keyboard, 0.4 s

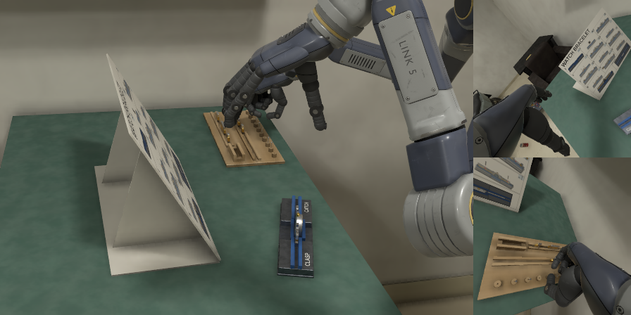R 88 609 1468, 2 100 3, -93 1 36, 3, tips 17 34 107, 18 60 107, 6 43 74, -10 40 66, -21 39 60. L 65 334 811, 0 100 0, 99 0 -16, 96, tips 15 12 123, 21 -106 124, 4 -106 125, -13 -107 122, -28 -104 102. Base. Camera 676, 1 44 90, 100 -3 0

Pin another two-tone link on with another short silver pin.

R> a5 f15 w52 e6
